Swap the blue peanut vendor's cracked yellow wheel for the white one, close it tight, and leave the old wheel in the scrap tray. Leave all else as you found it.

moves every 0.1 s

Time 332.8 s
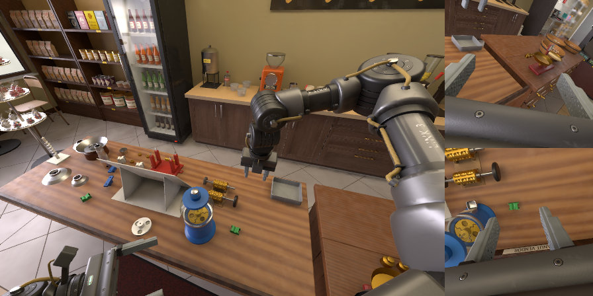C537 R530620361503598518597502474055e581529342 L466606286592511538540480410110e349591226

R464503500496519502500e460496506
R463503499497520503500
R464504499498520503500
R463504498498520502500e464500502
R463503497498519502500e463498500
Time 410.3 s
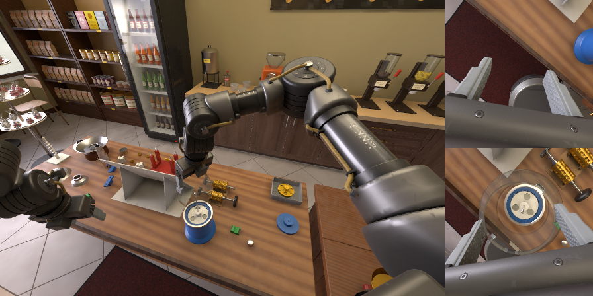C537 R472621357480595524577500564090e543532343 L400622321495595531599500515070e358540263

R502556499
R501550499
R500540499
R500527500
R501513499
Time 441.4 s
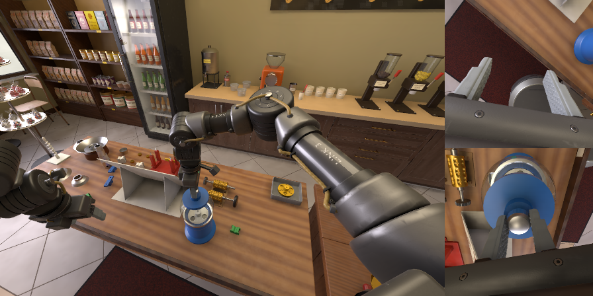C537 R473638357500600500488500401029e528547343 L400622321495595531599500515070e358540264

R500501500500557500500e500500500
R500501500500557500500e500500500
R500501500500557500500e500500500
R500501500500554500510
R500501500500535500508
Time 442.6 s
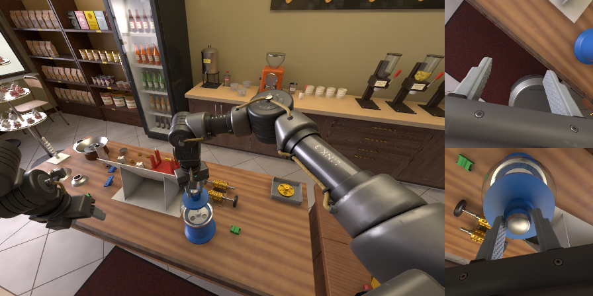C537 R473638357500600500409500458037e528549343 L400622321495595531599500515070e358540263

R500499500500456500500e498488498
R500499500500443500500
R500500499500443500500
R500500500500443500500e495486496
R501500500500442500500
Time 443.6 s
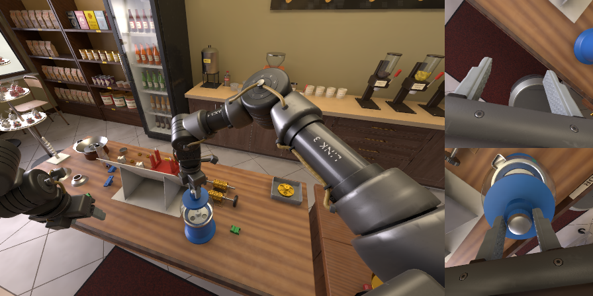C537 R473638357500600500568500427037e524536339 L400621321495595531599500515070e358540263

R500499500500443500500
R500500500500443500500e501502501
R500500500500443500500e501502501
R500500500500443500500
R500500500500442500500e501500500
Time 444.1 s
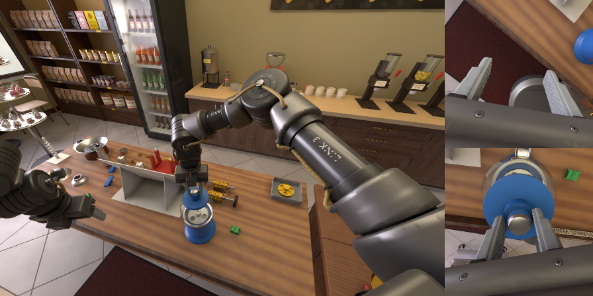C537 R473638357500600500599500516037e524537339 L400622321495595531599500515070e358540263

R500500499500442500500
R501500499500442500500e501502501
R500499500500443500500e502501501
R500500500500443500500e501502501
R500500500500443500500e500500500
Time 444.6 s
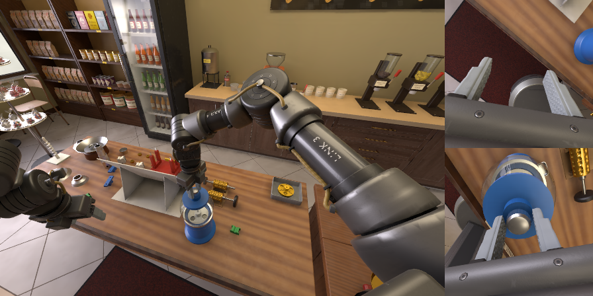C537 R473638357500600500540500592037e524537339 L400622321495595531599500515070e358540263

R500500500500442500500e500500500
R500499500500442500500e501499500
R500499500500443500500
R500500500500444500500e501499500
R501500500500442500500e501502501
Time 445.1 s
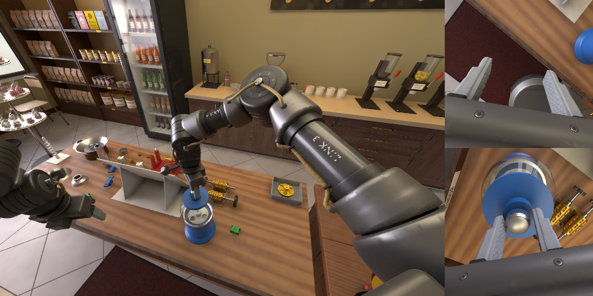C537 R473638357500600500453500588037e524536339 L400622321495595531599500515070e358540263

R500500500499443500500e501500500
R500499500500446500475
R500499500500464500500
R500499499500488500500
R500499500500519500500
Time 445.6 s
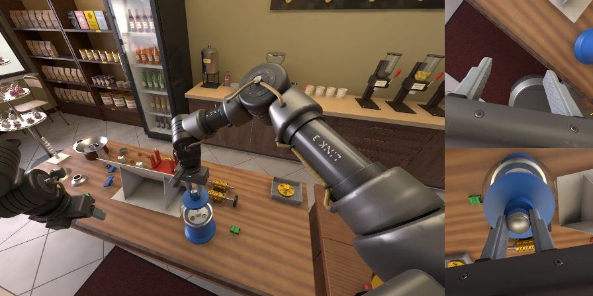C537 R473637357500600500404500528029e523534338 L400621321495595531599500515070e358540263

R500499500500542500500
R500500500500555500500
R500500500500558500500
R499500500500559500500
R499500500500558500500
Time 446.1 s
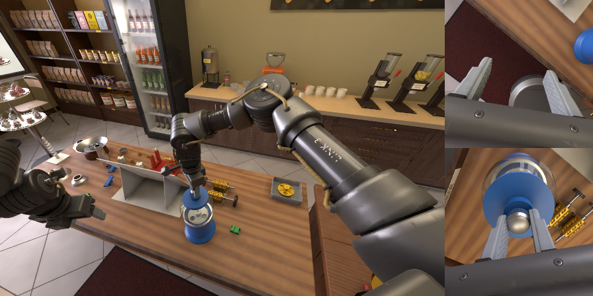C537 R473638357500600500450500586028e526540341 L400621321495595531599500515070e358540263

R499500500500557500500
R499500500500558500500
R499500500500557500500
R499500500500557500500e501505501
R499500501500558500500
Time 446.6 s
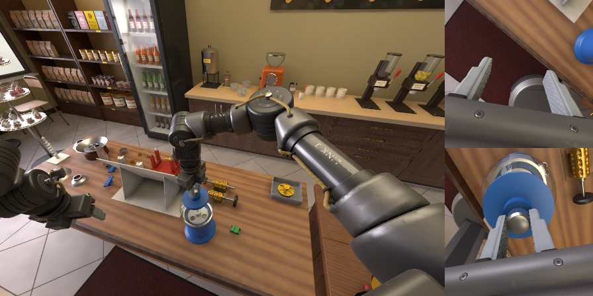C537 R473638357500600500554500584028e528547342 L400621321495595531599500515070e358540263

R499500501500557500500e500499500
R499500501500558500500e501497500
R499500501500558500500e501497500
R499500501500558500500e501498500
R500500501500558500500
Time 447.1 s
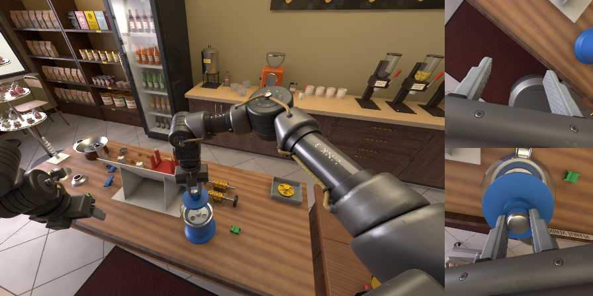C537 R473638357500600500600500500028e528546342 L400622321495595531599500515070e358540263

R500500501500557500500e500500500
R500500501500558500500e500500500
R500500501501558500500e501497500
R500500501501558500500e501497500
R500500501500558500500
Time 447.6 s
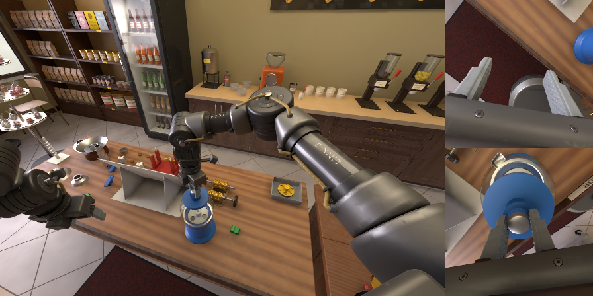C537 R473638357500600500555500416028e528546342 L400622321495595531599500515070e358540263

R500500501500557500500e500500500
R500500501500557500500e500500500
R501500501500557500500e498497499
R501500500500557500500e500500500
R501500500500557500500e500500500
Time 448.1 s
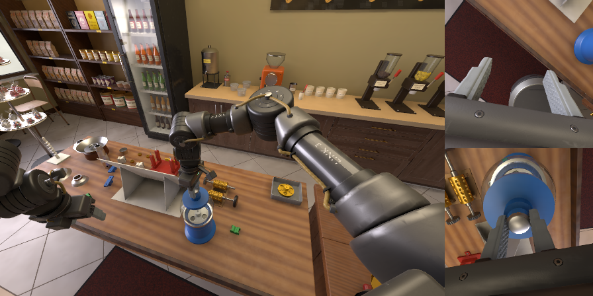C537 R473638357500600500460500408028e528547343 L400622321495595531599500515070e358540263

R501500500500557500500
R500500500500554499510e501506501
R500500500500536499509
R500500500500516500500
hold
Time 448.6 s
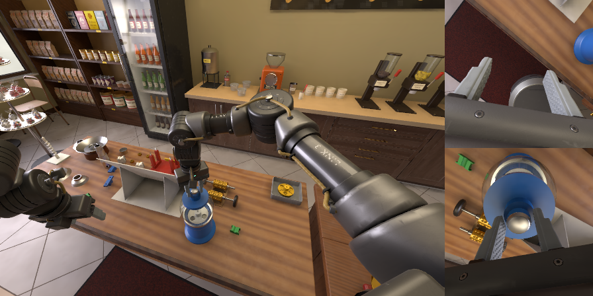C537 R473638357500600500409500458037e528549343 L400621321495595531599500515070e358540263

hold
hold
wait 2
R500500500500478500500
R500500500500456500500
R500499500500444500500
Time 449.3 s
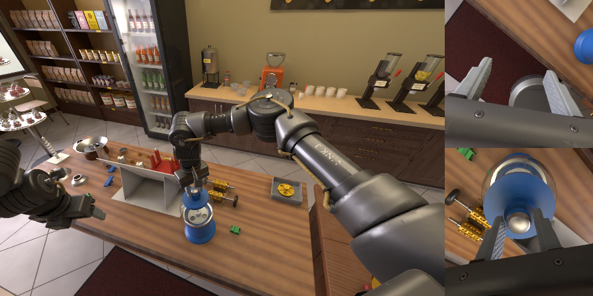C537 R473638357500600500425500434037e528547342 L400621321495595531599500515070e358540263

R500499499500443500500e496486497
R500500499500443500500
R500500500500442500500
R501500500500443500500e496486496
R500499500500442500500
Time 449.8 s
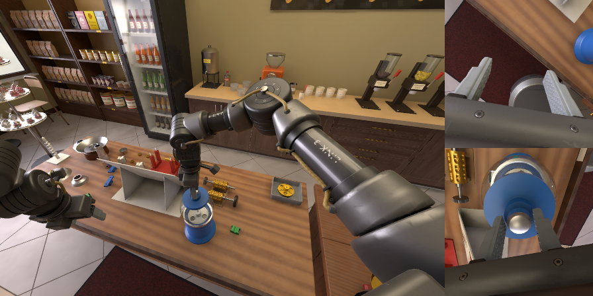C537 R473638357500600500514500401037e526541341 L400622321495595531599500515070e358540263

R500500499500443500500
R500500500500443500500
R501500500500443501500e499493498
R501499500500442501500e501498500
R501500500500443500500e501502501
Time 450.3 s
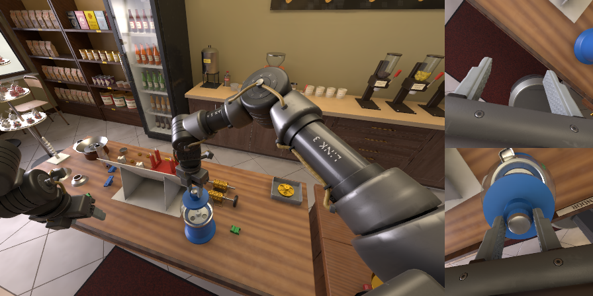C537 R473638357500600500591500459037e524536339 L400622321495595531599500515070e358540263

R500500500500443500500e499501500
R500500500500442500500e499501500
R500500500500443500500e500500500
R500500500500442500500e500500500
R500500499500443500500e500500500
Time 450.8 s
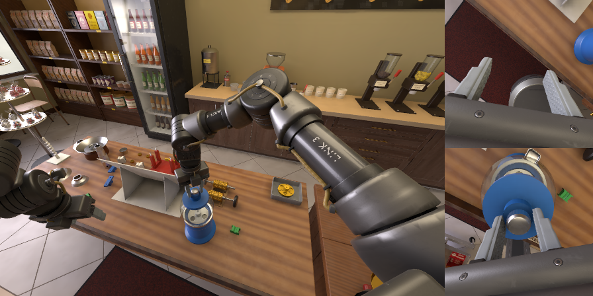C537 R473638357500600500585500553037e524537339 L400622321495595531599500515070e358540263

R500500499500442500500e501500500
R500500500500443500500e501500500
R500499500500443500500e500500500
R500499500500443500500e501499500
R500500500500443500500
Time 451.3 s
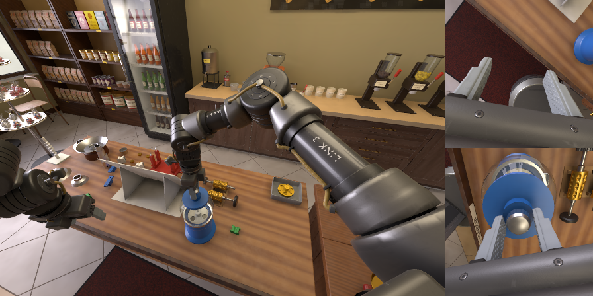C537 R473638357500600500501500600037e524537339 L400622321495595531599500515070e358540263

R500500500500443500500e501499500
R500499500500443500500e502501501
R500500500499442500500e501502501
R501500501500442500500
R500500500500446500475
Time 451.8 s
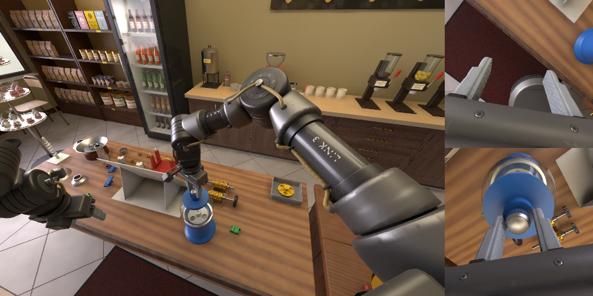C537 R473638357500600500417500556037e524536339 L400622321495595531599500515070e358540263

R500500499500464500500
R500500499500488500500
R500500500500519500500
R500500500500543500500
R500500500500555500500
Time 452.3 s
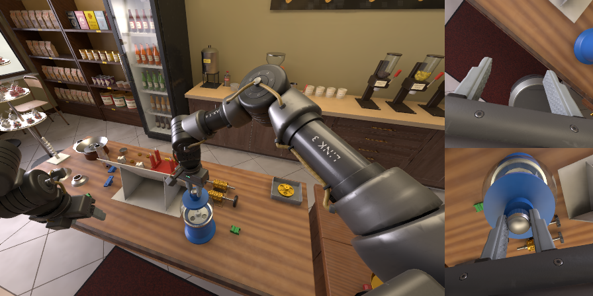C537 R473638357500600500415500552029e523536339 L400622321495595531599500515070e358540263

R500500500500557500500
R500500500500558500500
R500500500500557500500
R500500500500558500500
R500500500500557500500
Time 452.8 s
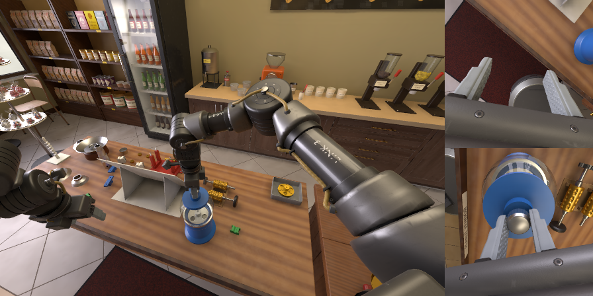C537 R473638357501600500497500600029e526543341 L400622321495595531599500515070e358540263

R500500500500558500500
R500500500500557500500e503508502
R500500500501557500500e502503501
R500500501501558500500e502502501
R500500501500558500500e500500500
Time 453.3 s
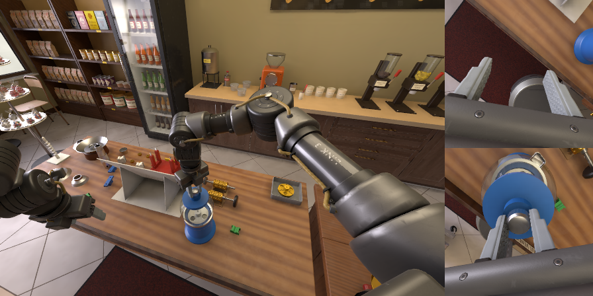C537 R473638357500600500583500556029e528547343 L400622321495595531599500515070e358540263

R500500501500557500500e498498499
R500500501500557500500
R500500501500557500500e500499500
R500500501500557500500
R500500501500558500500e498497499
